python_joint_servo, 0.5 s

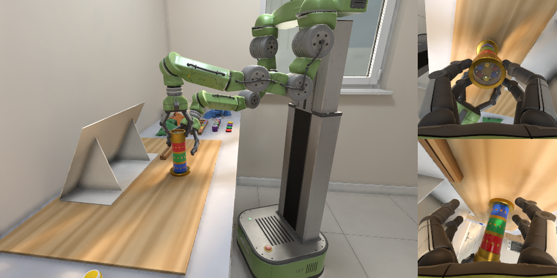R joints -19 -15 56 62 38 -75 -122, 581 47 881, 49 45 -74, -85 42 -31, 99, tips 18 -58 147, 18 58 147, -18 58 147, -18 -58 147. L joints -6 18 73 16 130 135 -49, 601 143 982, 0 0 -100, 100 -8 0, 50, tips 19 32 146, 18 -34 146, -18 -33 146, -18 32 146. Torso joints 718. Base. Camera 674 992 1260, -22 -91 -34, -97 24 -2
right.servo_j([-0.340, -0.269, 0.981, 1.075, 0.661, -1.311, -2.125])
right.gripper.move(0.099)
right.move_thumb(0.018, -0.058, 0.147)
right.move_index(0.018, 0.058, 0.147)
right.move_middle(-0.018, 0.058, 0.147)
right.move_ring(-0.018, -0.058, 0.147)
left.servo_j([-0.102, 0.306, 1.277, 0.277, 2.261, 2.361, -0.857])
left.gripper.move(0.050)
left.move_thumb(0.019, 0.032, 0.146)
left.move_index(0.018, -0.034, 0.146)
left.move_middle(-0.018, -0.033, 0.146)
left.move_ring(-0.018, 0.032, 0.146)
torso.move(0.718)
base.move(0.000, 0.000, 0.000)

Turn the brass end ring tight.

right.servo_j([-0.462, -0.130, 0.872, 0.842, 0.650, -0.889, -1.896])
right.gripper.move(0.100)
left.servo_j([-0.100, 0.316, 1.287, 0.239, 2.278, 2.337, -1.983])
left.gripper.move(0.035)
left.move_thumb(0.018, 0.000, 0.134)
left.move_index(0.020, 0.012, 0.126)
left.move_middle(-0.016, 0.011, 0.126)
left.move_ring(-0.016, -0.013, 0.125)
torso.move(0.716)
